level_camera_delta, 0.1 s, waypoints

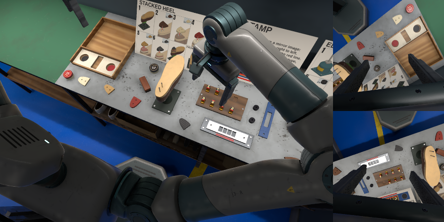R 95 584 332, -1 100 0, -62 0 78, 116. L -392 556 666, 0 100 0, -63 0 78, 105. Camera 991, -7 91 40, 100 7 0

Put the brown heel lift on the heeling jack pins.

R537524485500551499497 L441547493500550500493
